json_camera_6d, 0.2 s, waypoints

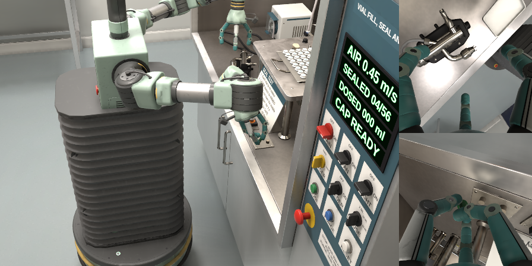R 207 22 1664, 39 88 28, 23 -39 89, 16, tips 0 -15 148, -11 -6 125, -16 12 147. L 157 -393 2027, -3 91 42, -7 41 -91, 121, tips 0 68 147, 59 -34 147, -59 -34 147. Base. Camera 1093, 1 -78 -62
{"right": {"position": [0.207, 0.022, 1.664], "rotation": [-0.894, 0.280, 0.349, 0.227, -0.389, 0.893], "gripper": 0.016, "thumb": [0.000, -0.015, 0.148], "index": [-0.011, -0.006, 0.125], "middle": [-0.016, 0.012, 0.147]}, "left": {"position": [0.157, -0.393, 2.027], "rotation": [0.997, 0.055, -0.052, -0.070, 0.413, -0.908], "gripper": 0.121, "thumb": [0.000, 0.068, 0.147], "index": [0.059, -0.034, 0.147], "middle": [-0.059, -0.034, 0.147]}, "base": [0.000, 0.000, 0.000]}

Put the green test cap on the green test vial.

{"right": {"position": [0.198, -0.004, 1.678], "rotation": [-0.926, 0.109, 0.360, 0.277, -0.451, 0.848], "gripper": 0.001, "thumb": [0.000, -0.010, 0.146], "index": [-0.011, -0.006, 0.125], "middle": [-0.011, 0.006, 0.145]}, "left": {"position": [0.157, -0.393, 2.028], "rotation": [0.997, 0.055, -0.052, -0.070, 0.414, -0.908], "gripper": 0.120, "thumb": [0.000, 0.069, 0.146], "index": [0.059, -0.033, 0.147], "middle": [-0.059, -0.035, 0.147]}, "base": [0.000, 0.000, 0.000]}
